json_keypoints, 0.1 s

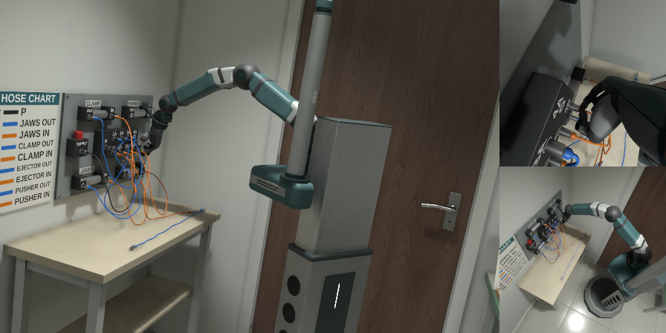R 685 348 239, 8 70 -71, 40 -67 -62, 0, tips 14 37 105, 19 57 107, 7 45 63. Base. Camera -1161 1143 602, 79 -58 -18, -56 -81 15
{"arm": {"points": [675.3, 263.8, 323.4, 681.3, 354.8, 244.8, 689.2, 341.3, 232.3], "thumb": [14.3, 37.2, 104.7], "index": [18.7, 57.0, 107.2], "middle": [6.7, 45.1, 63.1]}, "base": [0.0, 0.0, 0.000]}

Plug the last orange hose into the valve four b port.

{"arm": {"points": [685.5, 274.3, 323.5, 691.5, 365.4, 244.9, 699.8, 351.8, 232.4], "thumb": [19.8, 51.1, 96.6], "index": [21.6, 40.4, 97.8], "middle": [6.7, 44.4, 63.9]}}
